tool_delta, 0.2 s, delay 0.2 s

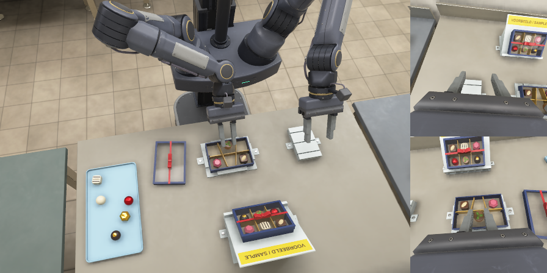R 97 784 373, 15 68 -72, -98 0 -20, 24. L 354 704 356, 12 74 -66, -98 -1 -18, 60. Camera 851, 2 89 45, 100 -3 0

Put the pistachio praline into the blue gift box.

R492499508499500501498 L500500500
